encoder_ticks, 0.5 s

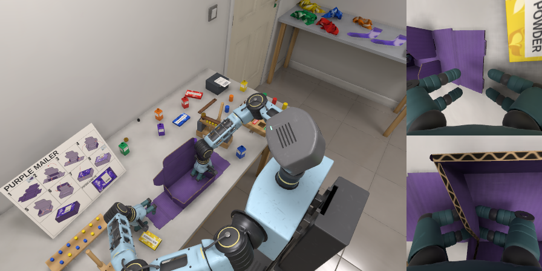R joints 85 27 -116 96 81 -62 -11, 434 -91 -3, 1 -1 -100, 10 99 0, 0, tips 18 -5 106, 19 8 107, -19 7 105, -19 -6 105. L joints 64 57 -87 82 113 -62 -85, 478 233 20, -6 -53 -85, 10 84 -53, 38, tips 19 27 112, 19 -27 112, -19 -27 112, -19 27 112. Torso joints 708. Base. Camera 2 480 1117, 40 -53 -75, -78 -62 2
3015,2357,727,3146,2966,1338,1918,0,18,-5,106,19,8,107,-19,7,105,-19,-6,105,2777,2694,1053,2977,3331,1344,1086,38,19,27,112,19,-27,112,-19,-27,112,-19,27,112,708,0,0,2048

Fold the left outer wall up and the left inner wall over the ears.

3033,2359,682,3198,2864,1374,2012,0,19,0,103,19,-3,100,-19,-3,100,-19,3,100,2779,2695,1054,2979,3330,1342,1089,39,19,28,112,19,-28,112,-19,-28,112,-19,27,112,706,0,0,2048
